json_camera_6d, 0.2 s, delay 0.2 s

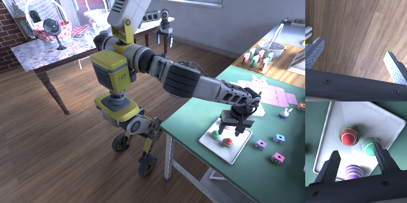R 344 141 656, 4 73 68, -99 -8 14, 61. L 93 -458 1150, 4 73 69, -75 -43 50, 110. Base. Camera 652, -4 -73 -69
{"right": {"position": [0.344, 0.141, 0.656], "rotation": [-0.155, 0.678, -0.719, -0.987, -0.081, 0.137], "gripper": 0.061}, "left": {"position": [0.093, -0.458, 1.150], "rotation": [-0.659, 0.533, -0.531, -0.751, -0.433, 0.498], "gripper": 0.110}, "base": [0.000, 0.000, 0.000]}

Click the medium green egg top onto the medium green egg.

{"right": {"position": [0.318, 0.129, 0.693], "rotation": [-0.155, 0.679, -0.718, -0.987, -0.083, 0.135], "gripper": 0.061}, "left": {"position": [0.093, -0.458, 1.150], "rotation": [-0.659, 0.533, -0.531, -0.751, -0.433, 0.499], "gripper": 0.110}, "base": [0.000, 0.000, 0.000]}
